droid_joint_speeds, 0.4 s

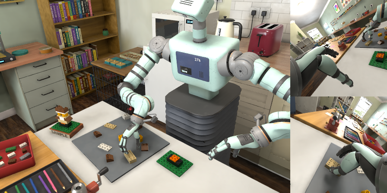R joints 54 24 -51 102 43 -102 120, 541 -10 64, 13 27 -95, 96 -27 5, 41, tips 13 14 104, 17 67 105, 4 69 105. L joints 5 74 13 109 125 -63 -2, 465 356 200, 10 -39 -91, -82 48 -30, 81, tips 13 10 103, 18 -89 104, 3 -90 105. Torso joints 194. Base. Camera 1036 581 739, -62 -62 -48, -69 72 -5

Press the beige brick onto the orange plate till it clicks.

[-0.05, 0.06, 0.06, -0.04, 0.05, 0.14, -0.02, 0.38, 0.000, 0.000, 0.000, 0.000, 0.000, 0.000, 0.000, 0.000, 0.000, 0.00, 0.00, 0.00, 0.00, 0.00, 0.00, 0.00, 0.00, 0.000, 0.000, 0.000, 0.000, 0.000, 0.000, 0.000, 0.000, 0.000, 0.001, 0.000, 0.000, 0.000]
